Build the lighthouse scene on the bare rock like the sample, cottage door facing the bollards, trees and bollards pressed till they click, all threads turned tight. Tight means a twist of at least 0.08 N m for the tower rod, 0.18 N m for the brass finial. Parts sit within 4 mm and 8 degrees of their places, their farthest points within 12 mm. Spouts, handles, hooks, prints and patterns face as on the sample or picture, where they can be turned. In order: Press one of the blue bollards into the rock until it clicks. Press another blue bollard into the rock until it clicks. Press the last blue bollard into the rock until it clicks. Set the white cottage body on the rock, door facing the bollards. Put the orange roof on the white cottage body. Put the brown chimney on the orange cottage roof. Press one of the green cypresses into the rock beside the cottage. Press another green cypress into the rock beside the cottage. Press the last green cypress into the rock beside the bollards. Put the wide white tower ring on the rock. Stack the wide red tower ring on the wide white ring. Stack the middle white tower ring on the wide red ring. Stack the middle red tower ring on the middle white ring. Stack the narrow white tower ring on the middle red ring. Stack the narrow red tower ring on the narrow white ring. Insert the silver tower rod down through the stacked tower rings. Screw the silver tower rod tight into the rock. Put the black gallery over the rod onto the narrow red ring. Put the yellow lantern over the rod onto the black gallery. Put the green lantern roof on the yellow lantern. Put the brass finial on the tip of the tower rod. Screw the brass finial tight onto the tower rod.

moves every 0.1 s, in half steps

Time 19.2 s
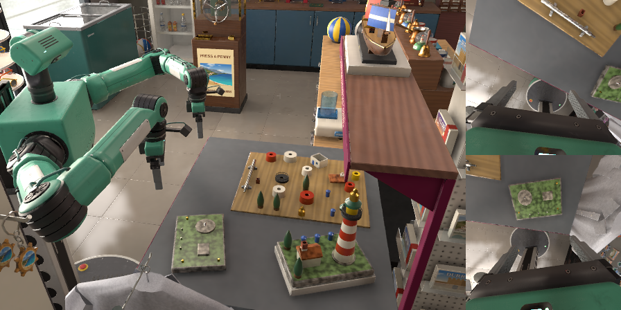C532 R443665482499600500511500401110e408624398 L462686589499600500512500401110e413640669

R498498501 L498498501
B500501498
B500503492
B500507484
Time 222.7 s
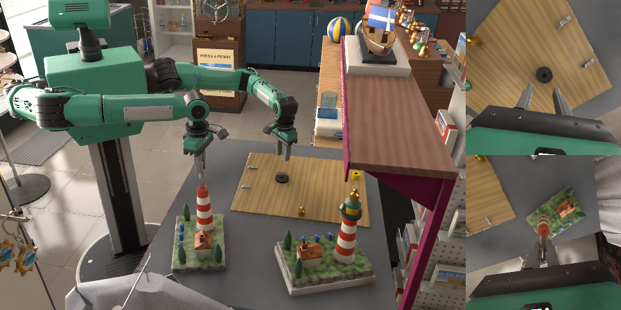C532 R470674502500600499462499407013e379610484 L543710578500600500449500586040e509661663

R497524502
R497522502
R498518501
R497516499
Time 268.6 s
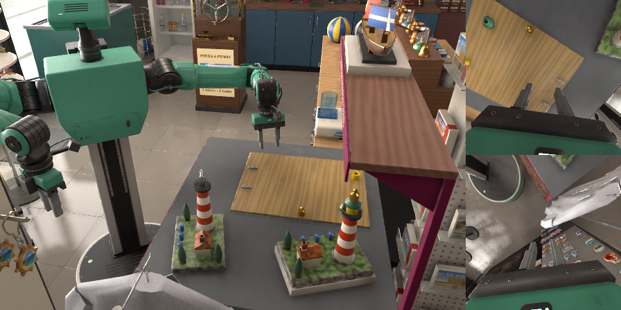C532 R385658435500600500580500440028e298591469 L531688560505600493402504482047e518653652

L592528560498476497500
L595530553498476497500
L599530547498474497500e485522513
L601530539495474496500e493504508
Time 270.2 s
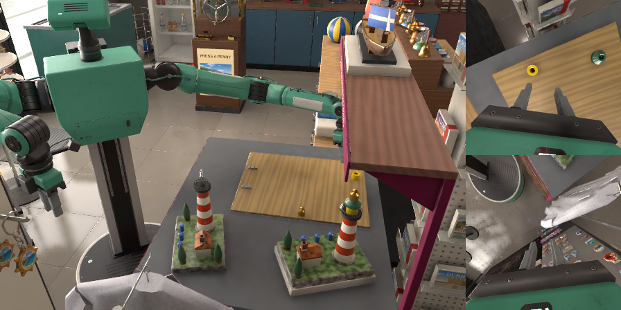C532 R385658435500600500580500440028e298591469 L609716577515598487431501427047e521662636

L573532506495484499500
L557536506496486498500
L532538507
L513530506
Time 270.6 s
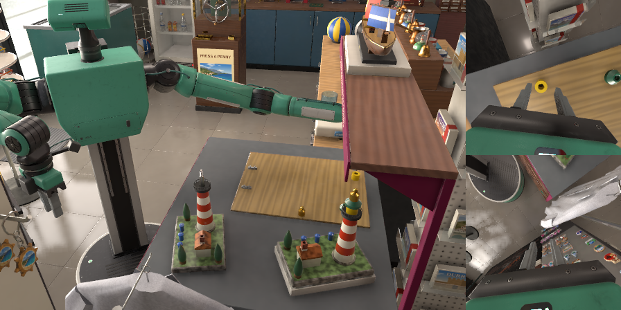C532 R385658435500600500580500440028e298591469 L619725577515598487437499422047e523667619

hold
L499498505
hold
hold
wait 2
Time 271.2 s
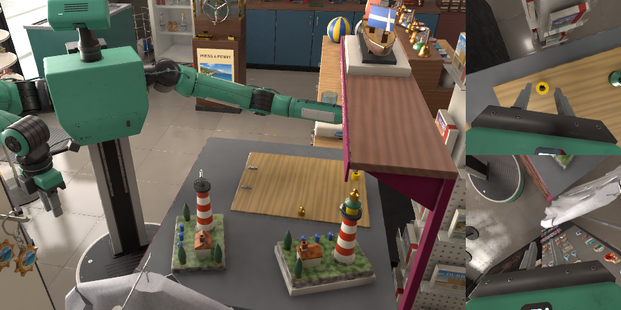C532 R384658435500600500580500440028e298591469 L619726577516598487437500422047e523667618

hold
L495496503
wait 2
L496496500
hold
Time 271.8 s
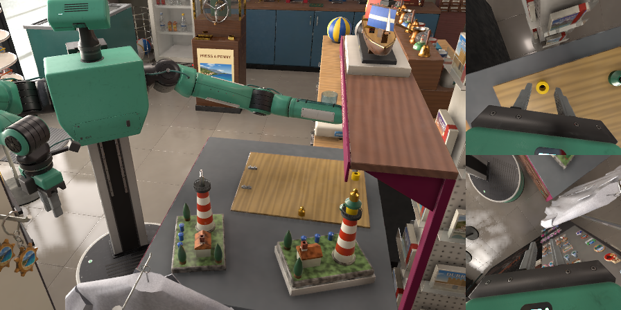C532 R384658435500600500580500440028e298591469 L619725577516598487437500422047e523667619

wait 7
L496496500
hold
hold
hold
hold
hold
hold
L493516504
L492536507
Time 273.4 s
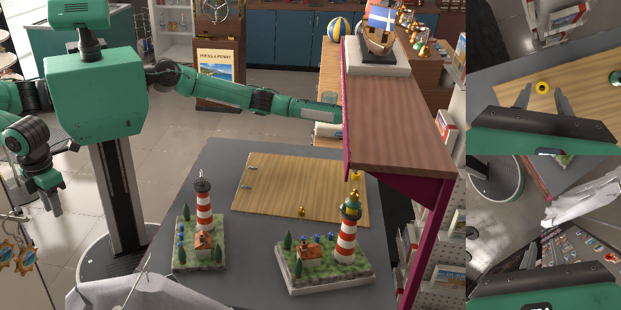C532 R384658435500600500580500440028e298591469 L619727577516598487437500422047e523668619

L494542506
L497536502
L497520499
L496504500
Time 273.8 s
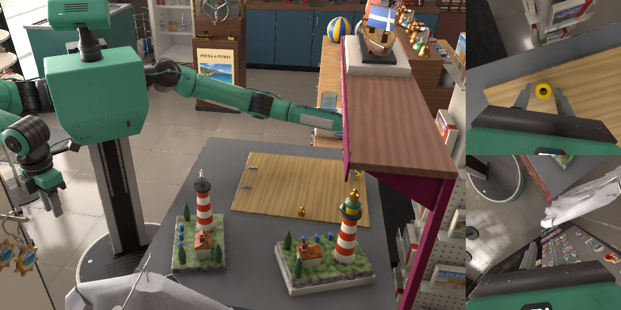C532 R385658435500600500580500440028e298591469 L618735578516598487437500422047e522670617

hold
L497496502500500500477
hold
hold
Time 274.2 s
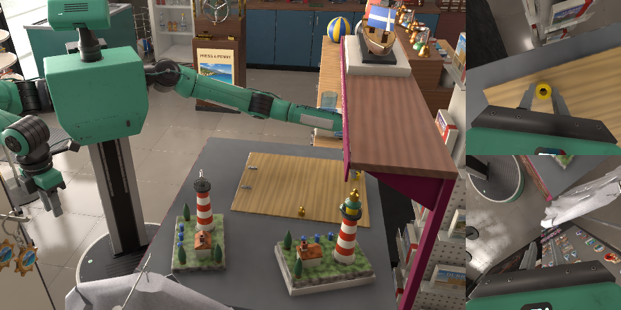C532 R384658435500600500580500440028e298591469 L618735578516598487437500422030e522670617

hold
L495494503
L494476501
L490454499500500500490
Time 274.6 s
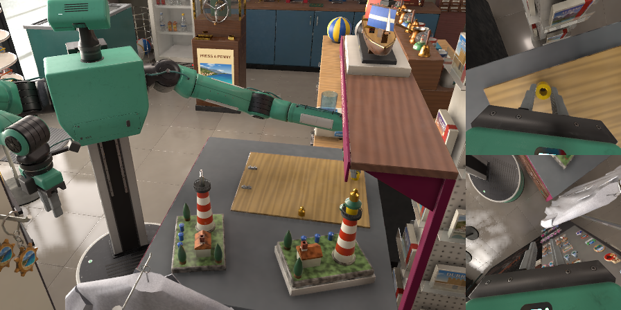C532 R385658435500600500580500440028e298591469 L618733578516598487437500422030e522670618

L470440487
L444436475
L423442466
L409452458
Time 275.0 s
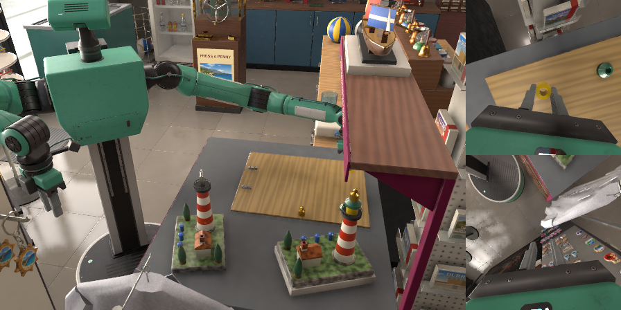C532 R384658435500600500580500440028e298591469 L609721573517598487437501422030e521668630

L404460454
L405460455
L407460454
L405458455e498488517
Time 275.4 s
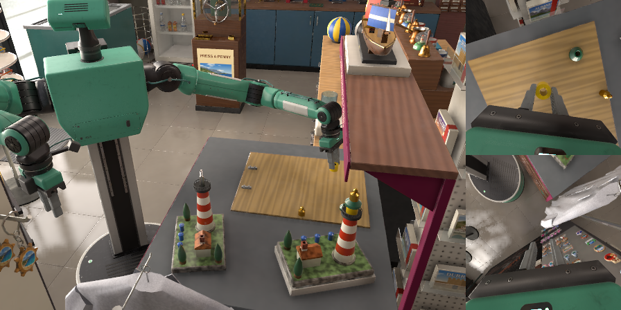C532 R384658435500600500580500440028e298591469 L589713563517598487437500422030e519667640

L405458455
L406458457
L408458456
L408458456
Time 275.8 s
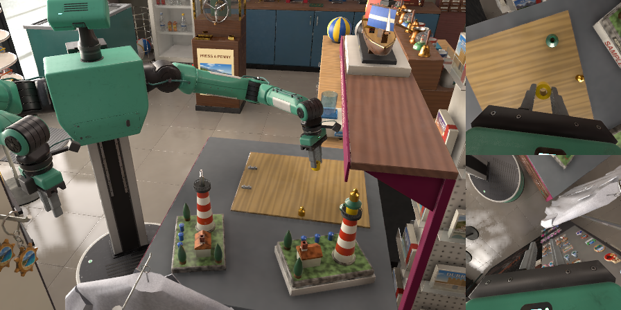C532 R384658435500600500580500440028e298591469 L570704553516598487437500422030e518665642

L408458456
L408458456
L408458456
L408458456
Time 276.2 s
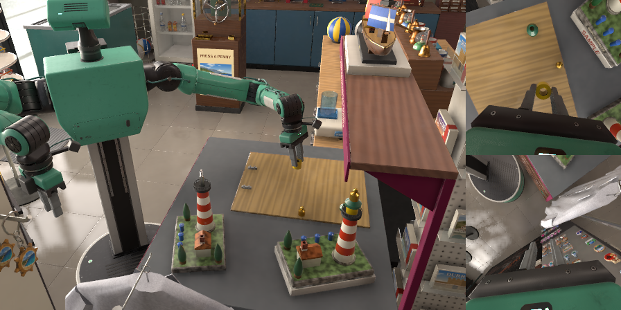C532 R384658435500600500580500440028e298591469 L550696543516598487437500422030e520666638

L408458456e514492457
L408458456e520470458
L409458458e520470454
L409460458e517480446
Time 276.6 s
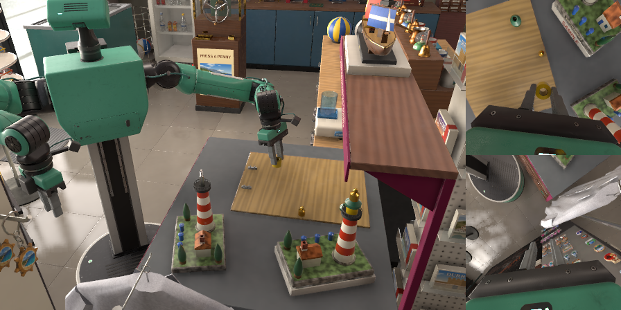C532 R384658435500600500580500440028e298591469 L531687533517598487437500422030e523662629

L408460456e516484435
L410458455e513484423
L410458455e511480420
L408458456e509476416
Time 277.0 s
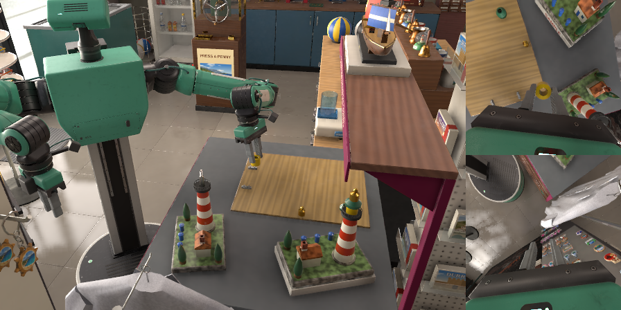C532 R384658435500600500580500440028e298591469 L512679524516598487437500422030e526657615

L408458456e506466411
L408460456e503460408
L410460455e499454410
L410458455e495446411
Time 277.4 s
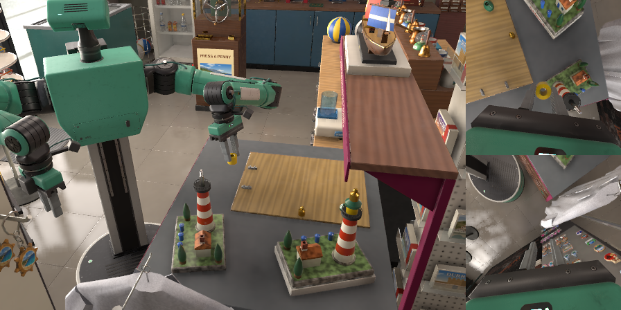C532 R384658435500600500580500440028e298591469 L492670514516598487437500422030e527649596

L411458457e492440414
L415464461e486434420
L430476467e486442436
L447490475e486460452
